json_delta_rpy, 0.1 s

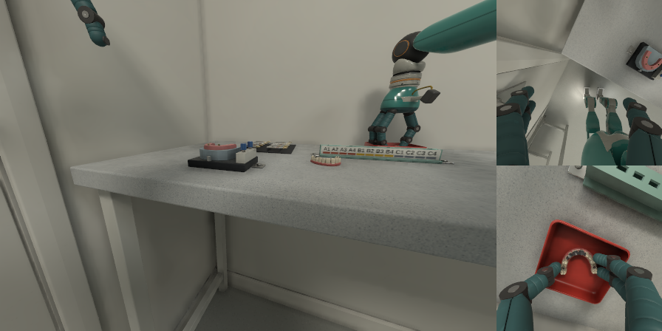R 606 -459 22, -1 0 -100, 2 100 0, 49, tips 0 -35 145, 12 28 146, -12 33 146. L 452 231 192, 0 0 -100, 0 -100 0, 126, tips 0 75 145, 12 -74 147, -12 -74 147. Base. Camera 186 -10 79, 96 -10 -24, -11 -99 0

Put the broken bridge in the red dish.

{"right": {"grip": 0.38, "thumb": {"thumb_x": 0.0, "thumb_y": -3.0, "thumb_z": 0.0}, "index": {"index_x": 0.0, "index_y": 2.0, "index_z": 0.0}, "middle": {"middle_x": 0.0, "middle_y": 2.0, "middle_z": 0.0}}}
